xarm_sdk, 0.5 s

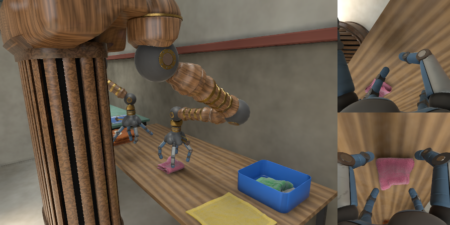R 507 195 84, 1 12 -99, -67 74 8, 141, tips 0 -78 179, 82 0 179, 0 82 179, -81 0 179. L 418 525 139, 0 0 -100, 14 99 0, 44, tips 0 32 179, 146 0 157, 0 -32 179, -144 0 159. Base. Camera -314 -770 649, 62 76 -22, 77 -64 -4
right.set_servo_cartesian([507.2, 194.7, 84.1, 175.2, 5.0, -138.5])
right.set_gripper_position(612)
right.move_thumb(0.0, -78.3, 179.4)
right.move_index(82.3, 0.0, 179.1)
right.move_middle(-0.2, 81.8, 178.9)
right.move_ring(-80.9, 0.0, 178.8)
left.set_servo_cartesian([417.9, 525.3, 139.1, -179.9, -0.2, 171.9])
left.set_gripper_position(190)
left.move_thumb(0.0, 31.7, 178.7)
left.move_index(145.7, 0.2, 157.2)
left.move_middle(-0.1, -31.6, 178.7)
left.move_ring(-144.2, -0.1, 159.3)
base.move(0.0, 0.0, 0.0)

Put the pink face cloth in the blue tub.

right.set_servo_cartesian([507.8, 189.9, 74.9, 173.6, 6.6, -138.6])
right.set_gripper_position(548)
right.move_thumb(0.0, -73.7, 178.4)
right.move_index(73.4, 0.0, 179.0)
right.move_middle(-0.2, 72.6, 178.9)
right.move_ring(-71.7, 0.0, 178.8)
left.set_servo_cartesian([418.2, 525.4, 139.2, -179.9, -0.2, 171.9])
left.set_gripper_position(191)
left.move_thumb(0.0, 31.8, 178.7)
left.move_index(145.5, 0.2, 157.5)
left.move_middle(-0.1, -31.7, 178.7)
left.move_ring(-146.5, -0.1, 157.1)
